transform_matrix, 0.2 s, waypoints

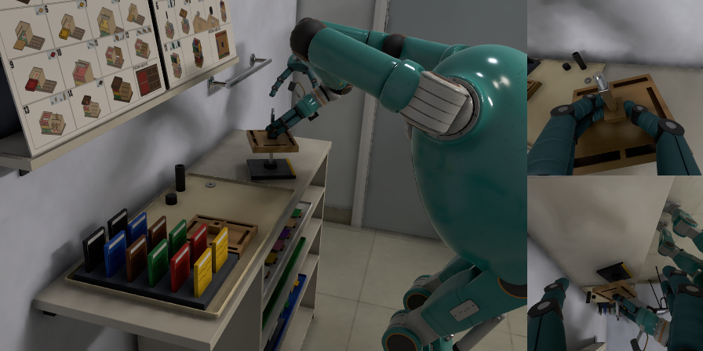R 619 -221 173, -14 55 -82, -97 -23 1, 126, tips 0 -75 146, 12 74 147, -12 74 147. L 562 20 130, 63 49 -60, 46 -86 -21, 19, tips 0 19 146, 12 -14 145, -12 -20 147. Base. Camera -140 1273 611, 46 -79 -40, -86 -51 3
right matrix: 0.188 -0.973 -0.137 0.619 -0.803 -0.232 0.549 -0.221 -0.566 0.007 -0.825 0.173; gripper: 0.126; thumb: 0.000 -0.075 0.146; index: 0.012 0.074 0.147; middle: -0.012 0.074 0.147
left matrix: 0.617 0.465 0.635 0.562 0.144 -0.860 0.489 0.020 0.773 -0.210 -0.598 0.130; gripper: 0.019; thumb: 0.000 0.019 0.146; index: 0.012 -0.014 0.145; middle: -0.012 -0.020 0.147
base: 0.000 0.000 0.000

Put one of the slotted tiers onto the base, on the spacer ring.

right matrix: 0.189 -0.973 -0.135 0.620 -0.803 -0.232 0.549 -0.221 -0.565 0.005 -0.825 0.173
left matrix: 0.623 0.463 0.631 0.562 0.147 -0.861 0.486 0.020 0.768 -0.210 -0.604 0.092; gripper: 0.004; thumb: 0.000 0.014 0.144; index: 0.012 -0.014 0.144; middle: -0.012 -0.012 0.145
